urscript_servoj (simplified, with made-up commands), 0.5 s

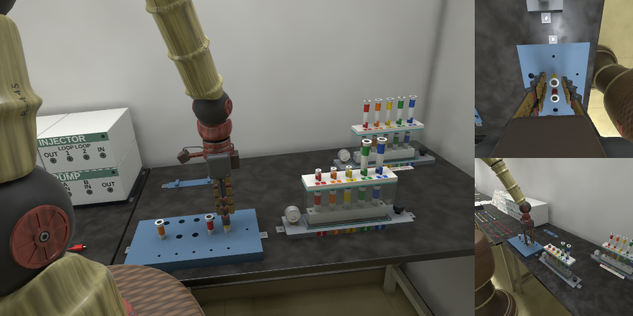R joints 42 9 42 102 1 26 64, 376 -308 887, 1 0 -100, -96 28 -1, 35. Torso joints 257. Base. Camera -278 -142 1352, 86 -28 -43, -35 -93 -9
servoj([0.7323, 0.1635, 0.7270, 1.7882, 0.0124, 0.4555, 1.1161])
rq_move(188)
set_torso([0.257])
set_base([0.000, 0.000, 0.0000])

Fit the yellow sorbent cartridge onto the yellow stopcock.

servoj([0.7329, 0.1851, 0.7469, 1.7816, 0.0175, 0.4128, 1.1180])
set_base([0.000, 0.000, -0.0001])
